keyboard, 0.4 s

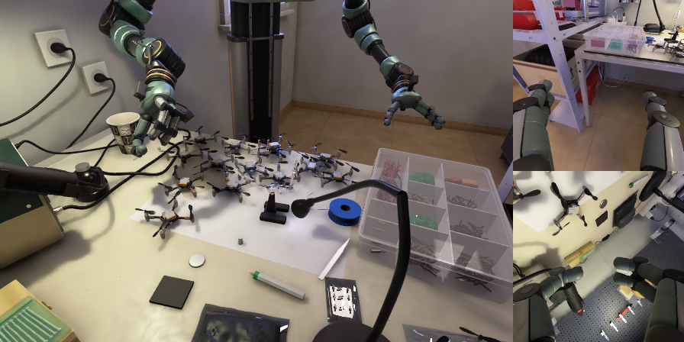R -196 250 461, 5 45 -89, 76 -60 -26, 38, tips 0 -28 129, 12 27 130, -12 27 130. L 476 359 818, -12 33 -94, -99 3 14, 126, tips 0 75 145, 12 -74 147, -12 -74 147. Camera 1134, 0 55 84, 100 1 0

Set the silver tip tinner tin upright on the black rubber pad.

R> a8 f15 w28 i15 e6 l2
